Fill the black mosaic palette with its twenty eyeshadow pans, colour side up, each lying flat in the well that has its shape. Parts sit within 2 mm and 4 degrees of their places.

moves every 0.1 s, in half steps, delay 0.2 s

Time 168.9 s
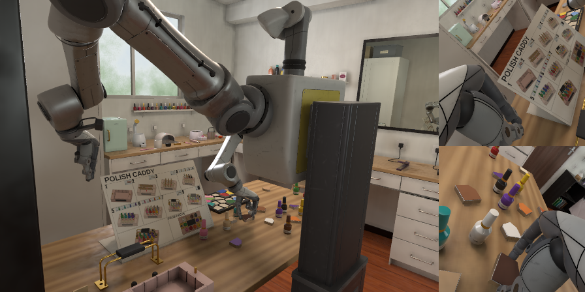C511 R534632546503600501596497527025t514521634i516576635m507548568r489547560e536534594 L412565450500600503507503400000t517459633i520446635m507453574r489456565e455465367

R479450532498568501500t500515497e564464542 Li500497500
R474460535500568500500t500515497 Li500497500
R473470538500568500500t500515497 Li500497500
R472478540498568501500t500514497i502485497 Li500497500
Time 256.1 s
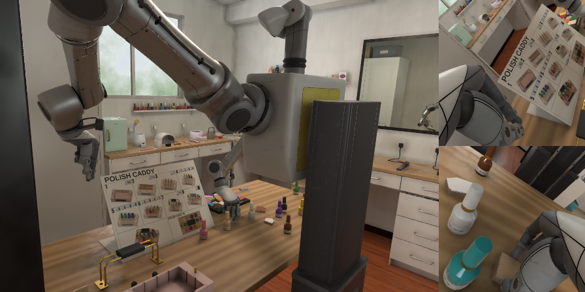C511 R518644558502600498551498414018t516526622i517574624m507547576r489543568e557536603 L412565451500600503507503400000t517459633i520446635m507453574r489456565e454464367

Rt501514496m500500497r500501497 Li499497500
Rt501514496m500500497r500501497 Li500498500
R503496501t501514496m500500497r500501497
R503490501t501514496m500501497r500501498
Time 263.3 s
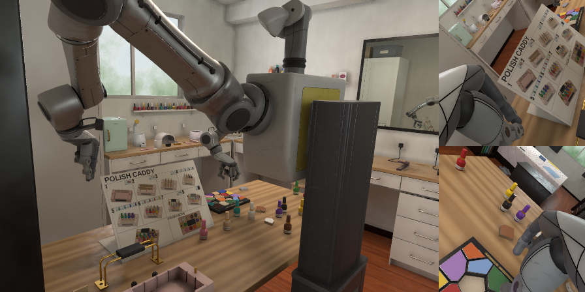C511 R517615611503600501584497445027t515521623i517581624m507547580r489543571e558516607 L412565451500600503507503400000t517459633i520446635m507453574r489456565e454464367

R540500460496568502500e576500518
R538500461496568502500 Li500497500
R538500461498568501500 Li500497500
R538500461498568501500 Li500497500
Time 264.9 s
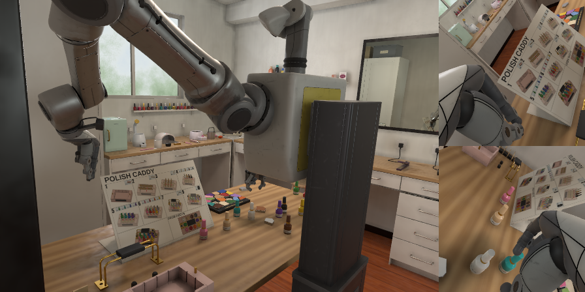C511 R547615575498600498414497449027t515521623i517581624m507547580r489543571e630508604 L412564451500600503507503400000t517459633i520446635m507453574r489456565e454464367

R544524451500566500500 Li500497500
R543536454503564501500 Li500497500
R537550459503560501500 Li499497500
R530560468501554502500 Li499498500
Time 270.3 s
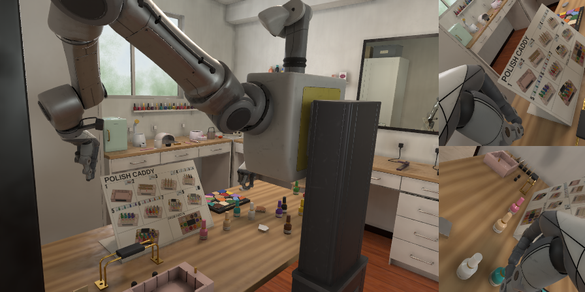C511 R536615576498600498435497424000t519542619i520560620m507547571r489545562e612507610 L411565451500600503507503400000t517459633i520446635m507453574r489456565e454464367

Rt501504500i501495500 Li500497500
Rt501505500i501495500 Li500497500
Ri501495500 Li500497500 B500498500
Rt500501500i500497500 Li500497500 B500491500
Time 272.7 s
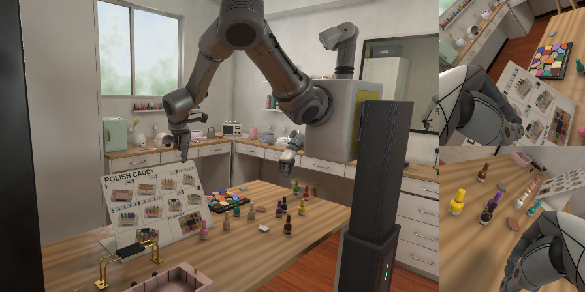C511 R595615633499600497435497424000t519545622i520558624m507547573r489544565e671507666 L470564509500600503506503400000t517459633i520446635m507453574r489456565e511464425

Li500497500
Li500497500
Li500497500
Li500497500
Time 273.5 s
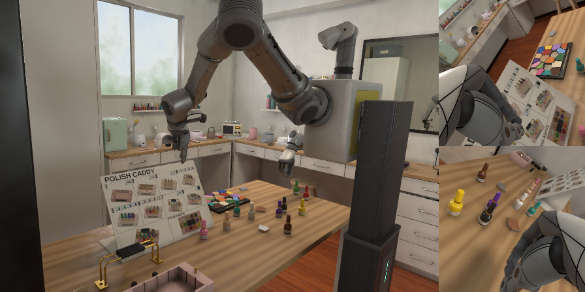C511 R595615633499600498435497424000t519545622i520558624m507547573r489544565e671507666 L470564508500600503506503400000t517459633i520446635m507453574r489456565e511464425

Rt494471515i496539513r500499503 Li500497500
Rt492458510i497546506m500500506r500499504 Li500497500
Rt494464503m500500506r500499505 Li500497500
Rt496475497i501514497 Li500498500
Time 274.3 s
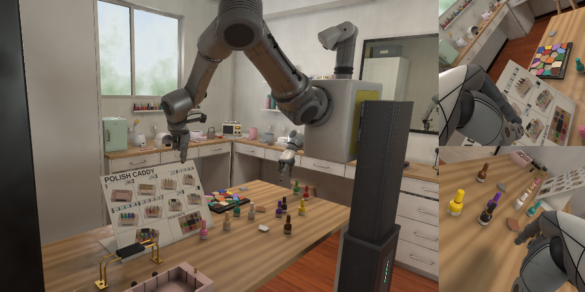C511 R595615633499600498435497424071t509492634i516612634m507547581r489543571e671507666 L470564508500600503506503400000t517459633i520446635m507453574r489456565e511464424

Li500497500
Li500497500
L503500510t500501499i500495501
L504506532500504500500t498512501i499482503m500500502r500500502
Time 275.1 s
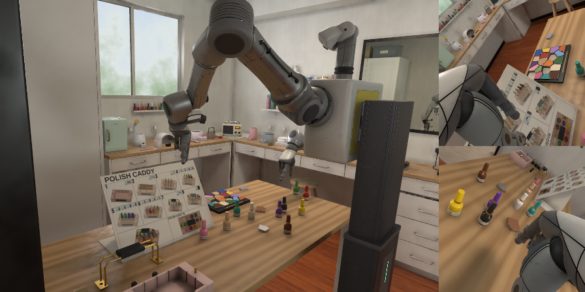C511 R595615633499600498435497424074t509490633i516612634m507547581r489543571e671507666 L471566517500600502501502400020t514476634i519427639m507453578r489457569e506468426

L507522596503534501500t500501500i499498498
L509522595503538501500t500499500i500502499
L517524593501542502500i500503499
L529530587501544502500t500498501
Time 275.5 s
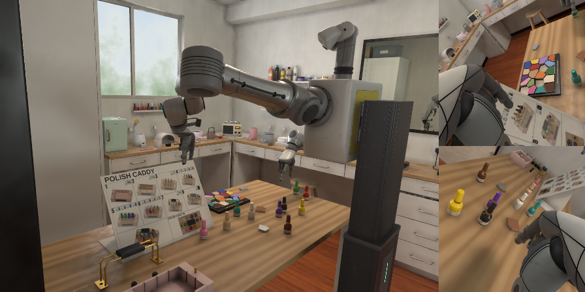C511 R595615633499600498435497424074t509490633i516612634m507547581r489543571e671507666 L472572537501600503478503403038t513486633i516411636m506453580r489457571e490493430

L546536573500544500500i500501500
L565542551500546500500i500501500e468570570
L576542527501548502500t500499500e480552552
L584542504501548502500e489542538
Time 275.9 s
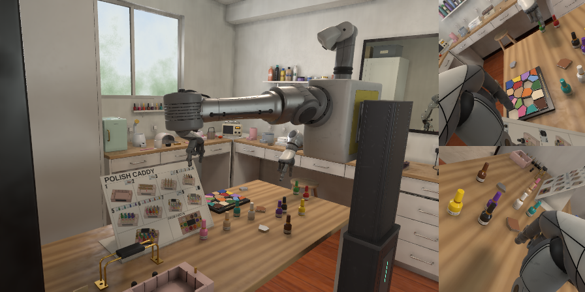C511 R595615633499600498435497424073t509490633i516612634m507547581r489543571e671507666 L480579555502600502447503415035t513485634i516414636m506453580r489457571e478517446

L585540488500548500500t500499500i500501500
L584540479501550497500
L583538477501550497500
L583538477500548500500
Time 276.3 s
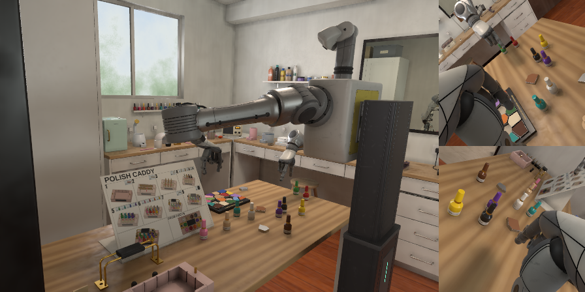C511 R595615633499600498435497424073t509490633i516612634m507547581r489543571e671507666 L498589555502600502419502441034t513484634i516415636m506453580r489457571e476526455

L584538475498548501500
L586538474499548498500
L585538476499548498500
L585538476500546500500
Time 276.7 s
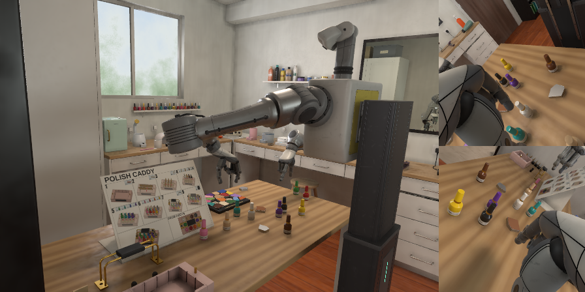C511 R595615633499600498435497424073t509490633i516612634m507547581r489543571e671507666 L516598549502600501403502475034t513484634i516415636m506453580r489457571e476535460

L585542476500544500500
L584546475500542500500
L582552476500542500500
L576560477500538500500
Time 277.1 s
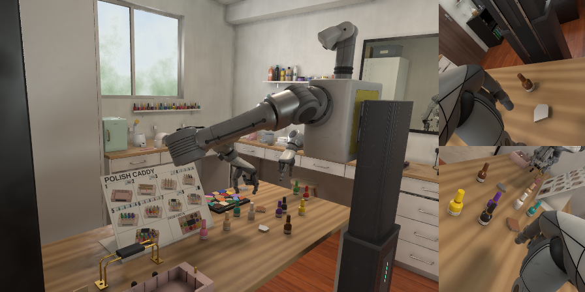C511 R595615633499600498435497424073t509490633i516612634m507547581r489543571e671507666 L532606544503600500400503505034t513483634i516415636m506453580r489457571e477545468

L565570481498534501500
L547576486500528500500
L531570490500522500500
L518560490500516500500
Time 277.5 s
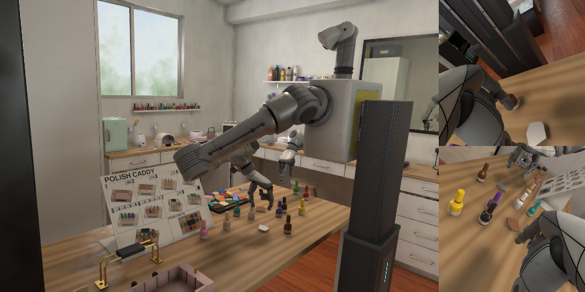C511 R595615633499600498435497424073t509490633i516612634m507547581r489543571e671507666 L549621539502600499407503537034t513483634i516415636m506453580r489457571e482559477

L506540494500510500500
hold
L501502497
hold
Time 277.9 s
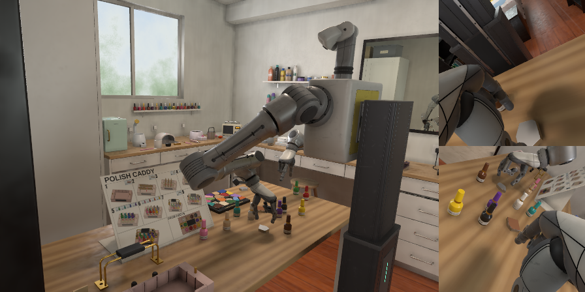C511 R595615633499600498435497424073t509490633i516612634m507547581r489543571e671507666 L552633538503600498411503546034t513483634i516415636m506453580r489457571e487567481

hold
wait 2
L497500499
L496500497
hold
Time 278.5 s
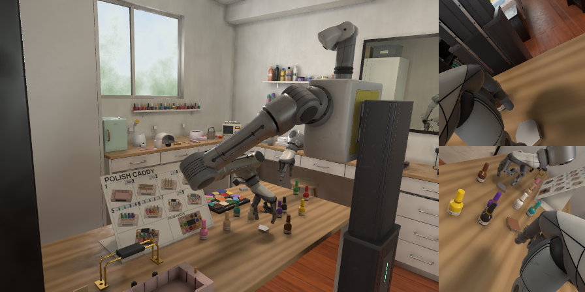C511 R595615633499600497435497424073t509490633i516612634m507547581r489543571e671507666 L552633538502600498411503546034t513483634i516415636m506453580r489457571e487567481

hold
hold
L501508497
L500518496500502500500
L500526496
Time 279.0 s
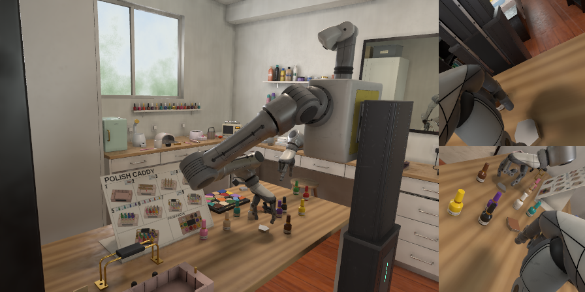C511 R595615633499600498435497424073t509490633i516612634m507547581r489543571e671507666 L552633538502600498411503546034t513483634i516415636m506453580r489457571e487567480

L501530497
L502528499
L499522498
L499514498
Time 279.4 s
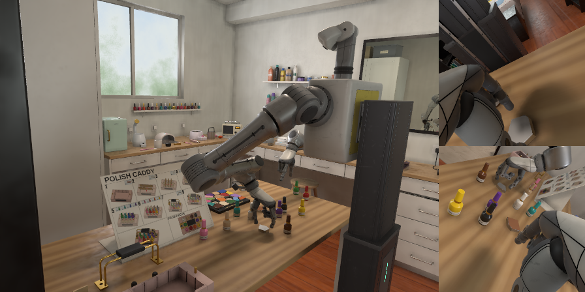C511 R595615633499600498435497424073t509490633i516612634m507547581r489543571e671507666 L552639537503600498412503547034t513483634i516415636m506453580r489457571e488569480

L501508497
L501504497
hold
hold
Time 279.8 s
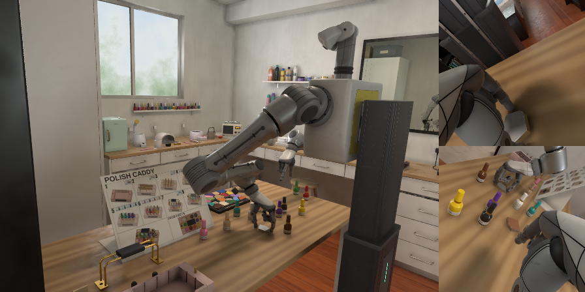C511 R595615633499600498435497424073t509490633i516612634m507547581r489543571e671507666 L552642537503600498412503547034t513483634i516415636m506453580r489457571e489571480

Li500502500
Lt501496500i500505500
Li500505500
Lt501496500i500505500
Lt501496500i500505500
Li500505500
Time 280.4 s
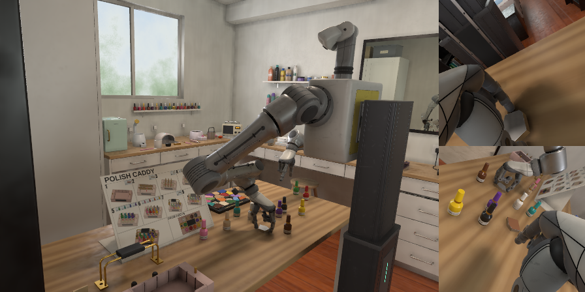C511 R595615633499600498435497424073t509490633i516612634m507547581r489543571e671507666 L552643537502600498412503547029t513481634i517419636m506453580r489457571e489571480

Lt501496500i500505500
Lt501496500i500503500
Lt500497499i500504499
Lt500492498i500509498m501500497r500499498
Lt501488498i501513497r500500497
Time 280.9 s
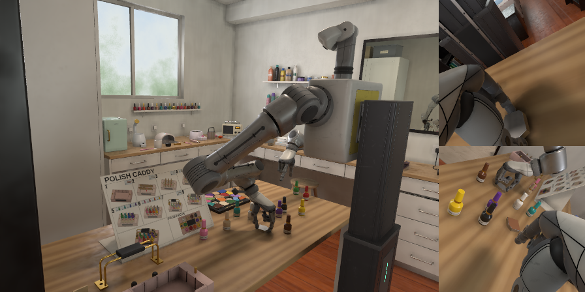C511 R595615633499600498435497424073t509490633i516612634m507547581r489543571e671507666 L552643537502600498412503547023t514477634i517423636m506453580r489457571e489571480

Lt501487498m500500496r500500497
Lt501486497i502514497m500500497r500500497
Lt501486497m500500497r500500497
Lt501486497m500500497r500500497
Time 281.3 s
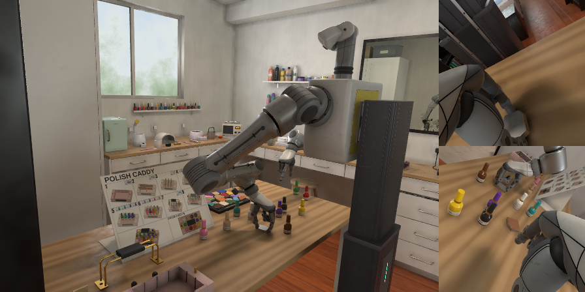C511 R595615633499600497435497424073t509490633i516612634m507547581r489543571e671507666 L552643537502600498412503547021t514476634i516424635m507453577r489457568e489571480

Lt501486497i502515496m500500497r500499497
Lt501486497m500500497r500499497
R499496498t501504501i500498501 L501494497t500486497i501515496m500500497r500499497
R489490506499502498500t501507501i500495502 L501476497t501485497m500500497r500499497
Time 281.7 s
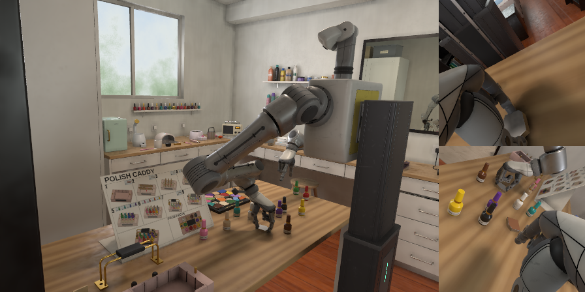C511 R595615633499600498435497424073t509490633i516612634m507547581r489543571e671507666 L552643537502600498412503547021t514476634i517425635m507453573r489456565e489571480

R479486512498504496500t502510500i500492501 L499454498t501485497m500500497
R477486512494506494500t502510500i500491500 L499428498t501485497m500499498r500499499
R479486512493508492500t502510500i500490500 L500410500t501485497i502514497r500499499
R482488512491510491500t502510500i500490500 L501400506t501485497
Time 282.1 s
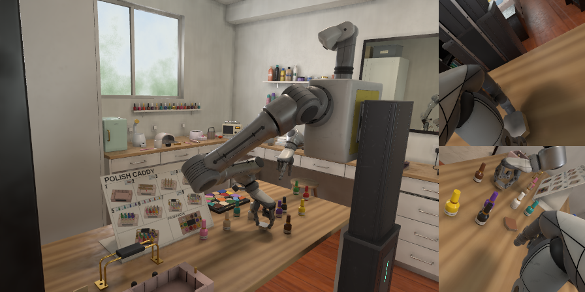C511 R594614634500600497435497424066t510496634i516608635m507547581r489543571e669506666 L552639537502600498412503547021t514476634i516425635m507453570r489455561e488569480

R482488512489514488500t502510500i500490500 L500398516500500500500t501485497
R480488513485516485500t502510500i500490500 L498404530500502500500t501485497
R480488513482518485500t501504500i500496500 L497416545500502500500t501485497
R479488516481520483500t501503500i500496500 L499442544502506504500t501485497
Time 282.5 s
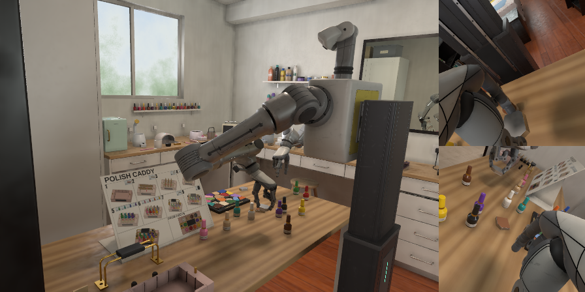C511 R589611638507599489428497430044t512510634i516593636m507547581r489543571e665505667 L551617539502600499412502547022t514476634i516425635m507452568r489454560e481560484

R477486517480522484500t500498500i500499500 L500466538502508508500t500485497
R479486516477522483500t500503500i500494500m500500499r500500499 L501478536506512511500t500485497
R479488516475524484500t500498500i500499500r500501500 L500480538508514514500t500485497
R479490516473524485500t500502500i500498500 L500484541511516517500t500485497
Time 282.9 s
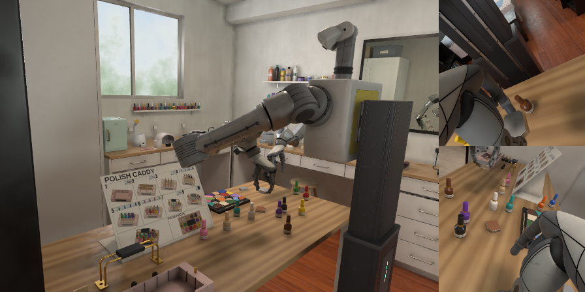C511 R584609641516595472418496442036t513515634i516587636m507547581r489543571e659506668 L551603548499600501414498550022t514476634i516425635m507452568r489454560e478554496

R481490515473524488500t500505500i500493499r500500499 L500486546512520518500t500485497
R483490514473524488500t500499500i500499500m500500501r500499500 L501490547515524519500t500485497
R484490513473524488500t500499500i500501500 L501494547519524522500t500485497
R484490513472524490500t500499500i500504500r500500501 L500494546520524521500t500485497
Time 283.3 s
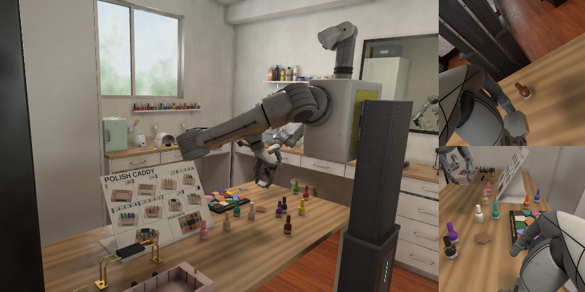C511 R580606644519585450409496459032t513517634i516583635m507547580r489544571e656509669 L551600558488599510422484560022t514476634i516425635m507452568r489454560e479551510

R484490513470524491500 L499494544520526521500t500485497
R484492513471524493500 L498496542523526522500t500485497
R484492513471524493500 L498496542525526521500t500485497
R483492511470524496500 L499496539524528519500t500485497
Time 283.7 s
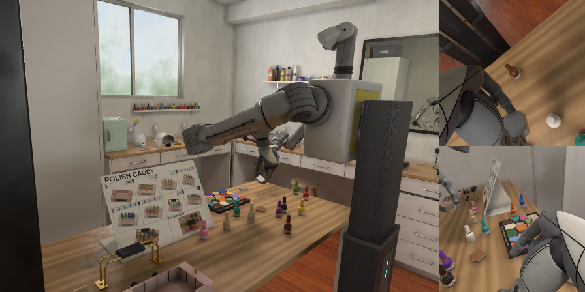C511 R576603647514570430403496477033t513517634i516584635m507547581r489543572e654515669 L550599570476593527438464570021t514476634i516425635m507452568r489454560e483549523

R484492509470526498500 L500498537525528516500t500485497
R484492509470526498500 L497498536527526515500t500486497
R483490507470524498500 L495498537528526514500t500486497
R481490508470524500500 L495498537529528511500t500485497
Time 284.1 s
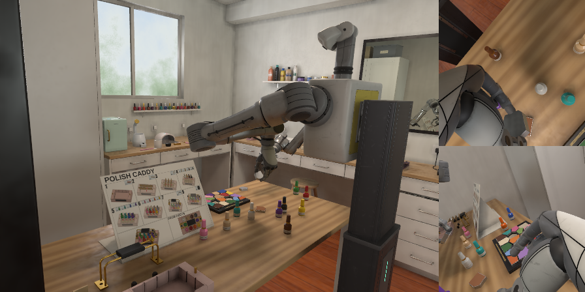C511 R573601650503554416400495493033t513517634i516584635m507547581r489543572e655521668 L550598579472584546457446573021t514476634i516425635m507452568r489454560e485548530

R481490506470524503500 L495498537529528511500t500485497
R480490504471522505500 L495498537528526510500t499486497
R480490502475520504500 L495498537530526509500t499486497
R481490499478520505500 L493500538531528506500t499486497e493512470
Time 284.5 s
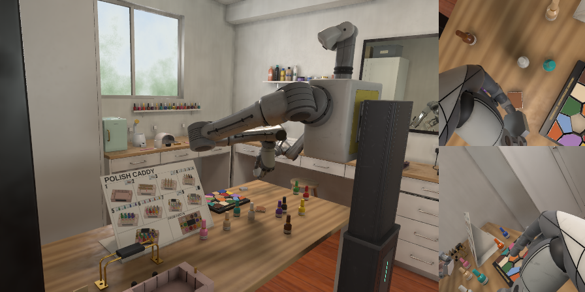C511 R568598652484530406401496515033t513517634i516584635m507547581r489543572e656528667 L549598591477568570480427565021t514476634i516425635m507452568r489454560e485547530

R480490497480518504500e500522496 L492500539530528504500t499485497
R481490494484514504500e494516497 L492500539531526503500t499485497
R482492492486512503500 L491500542533526502500t499486497
R479492486489510504500 L492500543530528502500t499486497
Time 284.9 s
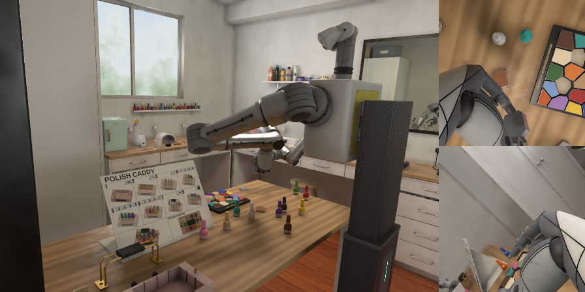C511 R563596653470512405405496530033t513517634i516584635m507547581r489543572e657533666 L549597601491551586495414550021t514476634i516425635m507452568r489454560e484549526

R472490479493508504500 L491500546531528499500t499486497
R470490466496504502500 L490500549530526497500t499486497
R473492460 L490500549528526496500t499486497
R486494471 L489498547525522496500t499485497
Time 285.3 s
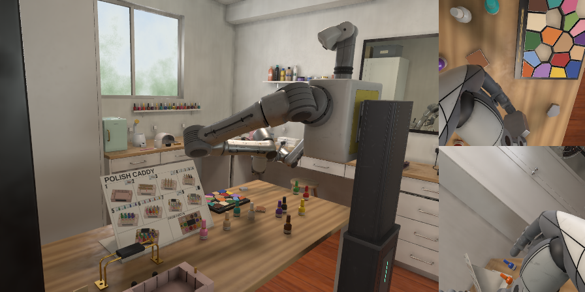C511 R557594651463503407407496537033t513517634i516584635m507547581r489543572e657536665 L548596612508530595503404529021t514476634i516425635m507452568r489454560e482551519

R496496489 L491498546524520494500t499485497
L492498543519518494500t499486497i502515497
L492498539516516496500t499486497
L492496536514512497500t499486497
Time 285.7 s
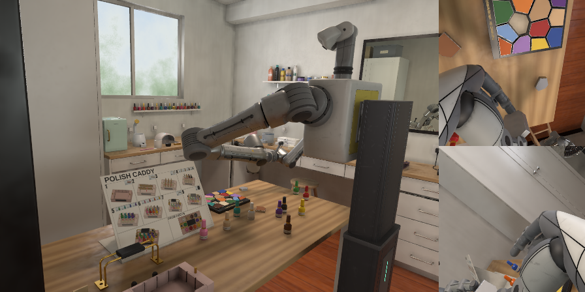C511 R553593646463503407407496537033t513517634i516584635m507547581r489543572e657537665 L548595624525511596503401511021t514476634i516425635m507452568r489454560e481552515

L494496531511508496500t499485497
L495498516t499485497
L497500504502502499500t499485497
Lt499486497
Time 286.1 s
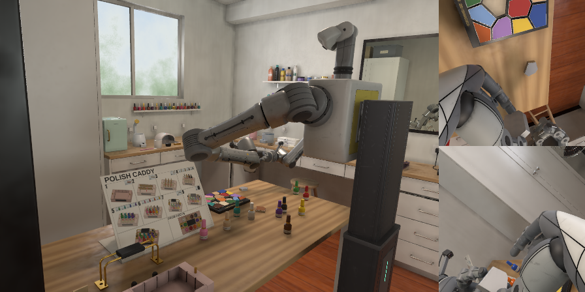C511 R553593646462503407407496537033t513517634i516584635m507547581r489543572e657537665 L547595632534501594501400500021t514476634i517425636m507452568r489454560e482553516

Lt499486497
Lt499485497
Lt499485497
R500498496 Lt499485497
Lt499485497
R500498496 Lt499485497
Lt499485497
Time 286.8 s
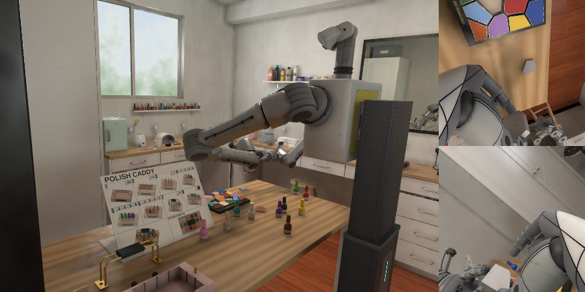C511 R553593646462503407407496537033t513517634i516584635m507547581r489543572e657537665 L547595633535500594500400500021t514476634i517425636m507452568r489454560e482553517

Lt499485497
Lt499485497
R498498492499500498500 Lt499485497
R493496483 Lt499485497
R491496475499502498500 Lt499485497
R489498467 Lt499485497
R491498466500500500500 Lt498485497
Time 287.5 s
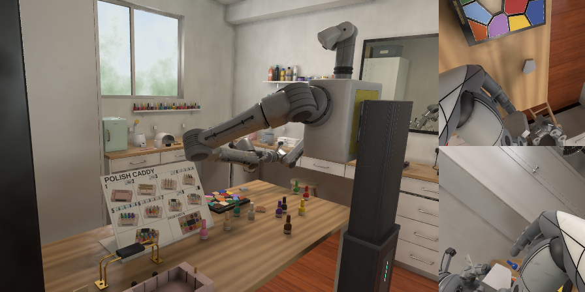C511 R553593645462502407407496537033t513517634i516584635m507547581r489543572e656537665 L547595633535500594500400500021t514476634i517425636m507452568r489454560e482553517

R491498471 Lt498485497
R492498477 Lt498485497
R496498484 Lt498485497
R500498491 Lt498485497
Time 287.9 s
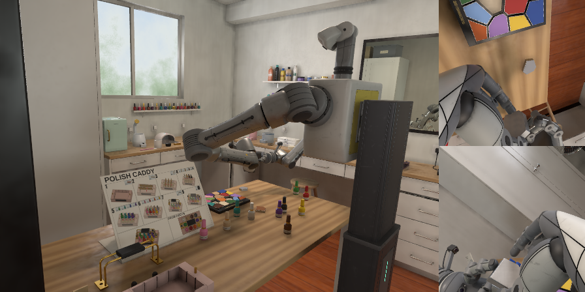C511 R550593639462502408408497538033t513517634i516584635m507547581r489543572e657538664 L547595633535500594500400500021t514476634i517425636m507452568r489454560e482553517

R500498496 Lt498485497
Lt498485497
Rt501504500i500497500 Lt498485496
Rt501505500i500495500 Lt498485496
Rt501505500 Lt498485497
Rt501504500i500496500 Lt498486497
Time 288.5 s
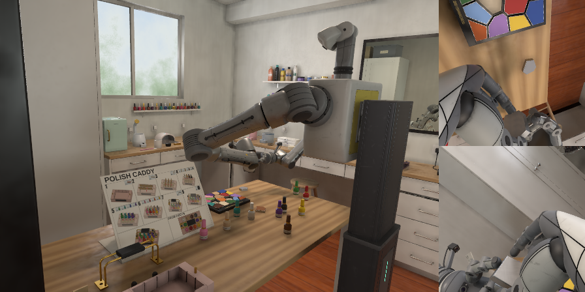C511 R549593637462502408408497538032t513518634i516584635m507547581r489543572e657538664 L547595633535500594500400500021t514476634i517425636m507452568r489454560e482553517

Ri500496500 Lt498486497
Rt500498500i500496500 Lt498485497
Ri500496500 Lt498485497
Ri500496500 Lt498485497
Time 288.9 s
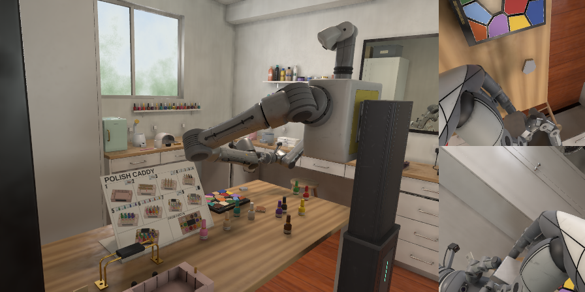C511 R549593637462502408408497538024t514522634i516578635m507547581r489543572e657538664 L547595633535500594500400500022t514476634i517425636m507452568r489454560e482553517

Rt500503500i500498500 Lt498485497
Rt501509499i501493499m500500498r500500498 Lt498485497
Rt501514498i501489497m500500496r500500497 Lt498485497
Rt501510499i501491498r500500497 Lt498485497
Rt501511498i501489497m500500497r500500497 Lt498485497
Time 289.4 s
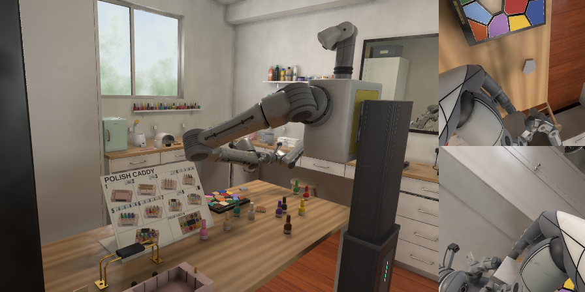C511 R549593637462502408408497538023t514522634i517575636m507547579r489543571e657538664 L547595633535500594500400500022t514476634i517425636m507452568r489454560e482553517

Rt501511498i501489498m500500497r500500497 Lt498485497
Rt501512498m500500497r500500497 Lt498485497
Rt500512498m500500497r500500497 Lt498485497
Rt500512498i501488497m500500497r500501497 Lt498485497
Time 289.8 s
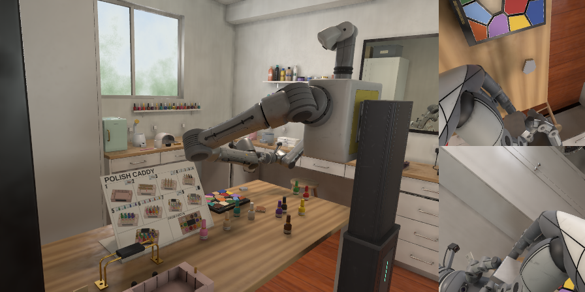C511 R549593637462502408408497538022t514523634i517575635m507547575r489543566e657538664 L547595633535500594500400500022t514476634i517425636m507452568r489454560e482553517

Rt501512498m500500497r500501497 Lt499493499i501508499
Rt501513498i502487497m500500497r500501497 Lt500501500i500501500
Rt501513497m500500497r500501498 Li500499500
Rt501513497m500501498
